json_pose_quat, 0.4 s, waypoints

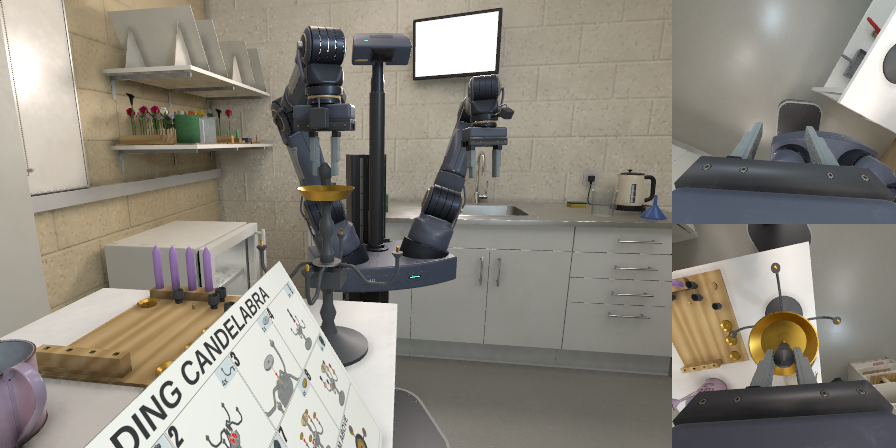R 506 -280 1279, 0 0 -100, 46 89 0, 27. L 304 197 1244, 12 0 -99, 0 -100 0, 60. Base. Camera 1269 -424 1330, -96 21 -20, 21 98 -1
{"right": {"position": [0.506, -0.280, 1.279], "rotation": [0.000, 0.235, 0.972, 0.000], "gripper": 0.027}, "left": {"position": [0.304, 0.197, 1.244], "rotation": [0.001, 0.998, 0.001, 0.058], "gripper": 0.060}, "base": [0.000, 0.000, 0.000]}

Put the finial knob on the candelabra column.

{"right": {"position": [0.507, -0.280, 1.270], "gripper": 0.000}}
